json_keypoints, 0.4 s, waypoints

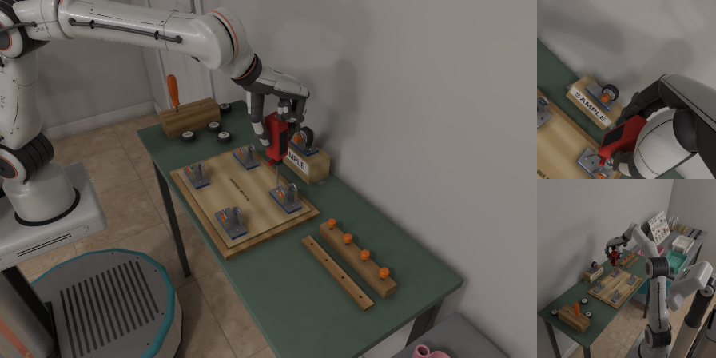R 597 -372 199, 2 -5 -100, 99 16 1, 36, tips 20 37 176, 33 93 178, 8 95 178, -15 61 80, -31 59 72. Base. Camera 202 -1009 665, 39 68 -62, 85 -52 -3
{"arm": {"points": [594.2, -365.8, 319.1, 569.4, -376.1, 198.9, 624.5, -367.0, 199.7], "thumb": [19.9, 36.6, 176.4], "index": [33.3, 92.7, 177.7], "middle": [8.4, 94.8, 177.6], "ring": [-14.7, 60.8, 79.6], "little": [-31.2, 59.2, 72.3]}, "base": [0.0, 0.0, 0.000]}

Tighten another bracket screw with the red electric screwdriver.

{"arm": {"points": [595.1, -366.6, 313.7, 576.8, -375.3, 193.7, 617.0, -368.7, 194.0], "thumb": [24.6, 66.6, 167.3], "index": [31.8, 78.8, 173.8], "middle": [7.8, 78.4, 171.2], "ring": [-15.1, 61.2, 79.1], "little": [-30.2, 58.6, 72.8]}, "base": [0.2, 0.2, 0.000]}
